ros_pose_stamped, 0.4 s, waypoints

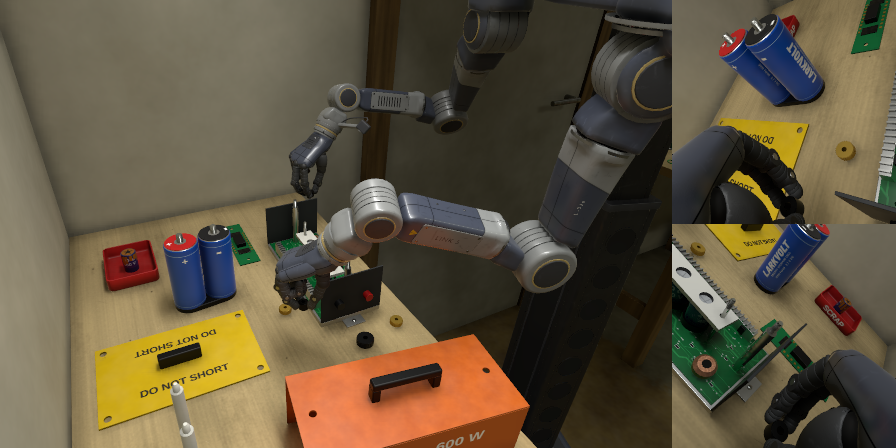R 454 -274 100, 1 -1 -100, 84 54 0, 9, tips 14 33 124, 25 57 126, 6 58 125, -10 41 58, -21 39 53. L 511 130 97, 1 0 -100, -89 46 -1, 10, tips 15 -34 124, 24 -58 126, 6 -59 125, -9 -40 58, -21 -40 53. Base. Camera 566 731 611, -15 -84 -51, -99 16 3
right_pose: {position: {x: 0.4537, y: -0.2744, z: 0.1004}, orientation: {x: 0.481, y: 0.877, z: 0.000, w: 0.004}}
right_gripper: {position: 0.0094}
right_thumb: {thumb_x: 0.0144, thumb_y: 0.0332, thumb_z: 0.1242}
right_index: {index_x: 0.0245, index_y: 0.0571, index_z: 0.1257}
right_middle: {middle_x: 0.0057, middle_y: 0.0581, middle_z: 0.1251}
right_ring: {ring_x: -0.0095, ring_y: 0.0409, ring_z: 0.0575}
right_little: {little_x: -0.0210, little_y: 0.0392, little_z: 0.0526}
left_pose: {position: {x: 0.5107, y: 0.1298, z: 0.0967}, orientation: {x: -0.519, y: 0.855, z: -0.001, w: 0.003}}
left_gripper: {position: 0.0096}
left_thumb: {thumb_x: 0.0153, thumb_y: -0.0339, thumb_z: 0.1241}
left_index: {index_x: 0.0245, index_y: -0.0581, index_z: 0.1256}
left_middle: {middle_x: 0.0062, middle_y: -0.0590, middle_z: 0.1255}
left_ring: {ring_x: -0.0095, ring_y: -0.0404, ring_z: 0.0579}
left_little: {little_x: -0.0213, little_y: -0.0402, little_z: 0.0528}
base: {forward: 0.0000, left: 0.0000, turn_left: 0.000}

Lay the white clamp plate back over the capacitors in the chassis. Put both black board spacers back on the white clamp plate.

right_pose: {position: {x: 0.4659, y: -0.2109, z: 0.1543}, orientation: {x: 0.374, y: 0.927, z: -0.001, w: 0.000}}
right_gripper: {position: 0.0000}
right_thumb: {thumb_x: 0.0159, thumb_y: 0.0452, thumb_z: 0.1207}
right_index: {index_x: 0.0225, index_y: 0.0502, index_z: 0.1234}
right_middle: {middle_x: 0.0055, middle_y: 0.0530, middle_z: 0.1231}
right_ring: {ring_x: -0.0101, ring_y: 0.0414, ring_z: 0.0569}
right_little: {little_x: -0.0210, little_y: 0.0402, little_z: 0.0518}
left_pose: {position: {x: 0.4762, y: 0.0689, z: 0.1457}, orientation: {x: -0.519, y: 0.855, z: 0.000, w: 0.001}}
left_gripper: {position: 0.0000}
left_thumb: {thumb_x: 0.0165, thumb_y: -0.0455, thumb_z: 0.1204}
left_index: {index_x: 0.0230, index_y: -0.0523, index_z: 0.1235}
left_middle: {middle_x: 0.0062, middle_y: -0.0536, middle_z: 0.1233}
left_ring: {ring_x: -0.0105, ring_y: -0.0417, ring_z: 0.0565}
left_little: {little_x: -0.0212, little_y: -0.0410, little_z: 0.0519}
base: {forward: 0.0001, left: 0.0000, turn_left: 0.000}
